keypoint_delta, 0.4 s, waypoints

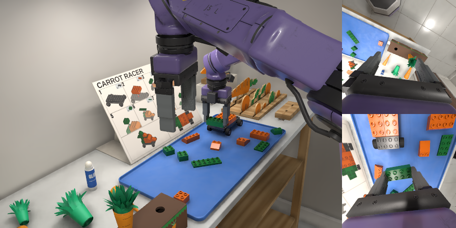R 137 477 1038, -1 100 0, 87 1 -50, 63. L 3 245 567, 0 100 0, -40 0 -91, 94. Camera 574, -2 40 92, 100 5 0

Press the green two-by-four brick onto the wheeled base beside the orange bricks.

R562497618515501501491500500 L500500500500500500500500500
